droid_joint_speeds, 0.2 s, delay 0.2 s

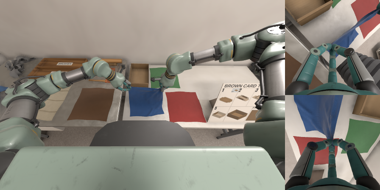R joints 102 31 -124 111 97 -65 123, 488 -138 975, 16 7 -99, 91 -39 12, 1, tips 0 -9 146, 6 5 147, -8 2 147. L joints 65 43 -77 108 -121 72 -52, 491 95 974, 13 -49 -86, -7 -87 49, 0, tips 0 6 148, 8 -6 149, -6 -3 149. Torso joints 472. Base. Head 0 57. Camera 97 0 1494, 54 0 -84, 0 -100 0

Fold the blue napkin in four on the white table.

[-0.23, -0.08, 0.03, -0.33, -0.24, 0.13, -0.11, 0.97, 0.000, 0.000, 0.000, 0.000, 0.000, 0.000, 0.000, 0.000, 0.000, -0.10, -0.14, 0.00, -0.36, -0.02, -0.20, -0.16, 0.89, 0.000, 0.000, 0.000, 0.000, 0.000, 0.000, 0.000, 0.000, 0.000, 0.000, 0.000, 0.000, 0.00, 0.00, 0.00]
